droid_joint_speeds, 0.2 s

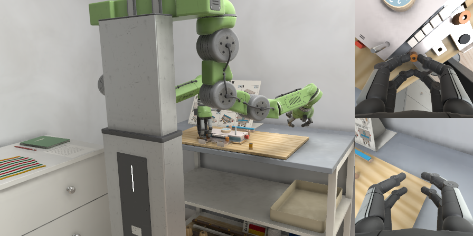R joints 26 -1 57 44 67 -85 55, 664 -307 99, 66 39 -64, 50 -86 0, 31, tips 18 -24 146, 18 23 147, -18 23 146, -18 -23 146. L joints -19 -35 90 46 45 -127 111, 429 77 46, 0 0 -100, -68 -74 0, 11, tips 19 13 145, 18 -14 145, -18 -5 145, -18 5 145. Torso joints 692. Base. Camera -973 -782 485, 79 58 -21, 58 -81 -5

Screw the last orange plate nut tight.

[0.00, 0.00, 0.00, 0.00, 0.00, 0.00, 0.00, 0.75, 0.000, 0.000, 0.000, 0.000, 0.000, 0.000, 0.000, 0.000, 0.000, 0.000, 0.000, 0.000, 0.02, 0.03, -0.10, 0.11, 0.01, -0.02, -0.68, 1.00, -0.001, -0.003, -0.003, 0.000, 0.003, -0.003, 0.000, 0.000, 0.000, 0.000, 0.000, 0.000, 0.000, 0.000, 0.000, 0.00]
